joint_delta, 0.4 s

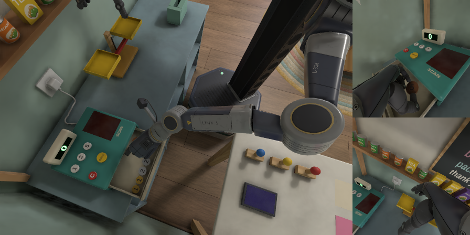R joints 16 111 -75 75 66 -105 101, 580 -69 407, 17 17 -97, 72 -69 0, 96, tips 15 -12 123, 21 106 124, 4 106 125, -13 107 122, -28 104 102. L joints 35 82 -117 71 46 -33 102, 658 178 61, 17 -37 -91, -91 -41 0, 19, tips 17 -22 107, 17 -69 108, 6 -44 67, -10 -41 60, -21 -41 54. Torso joints 415. Camera 596 381 696, -17 -34 -93, -90 44 1

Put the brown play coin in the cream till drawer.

R501498499503499501502500 L475445483400497558477485t500499499i501505498m500500499r500500500l501501501 T502
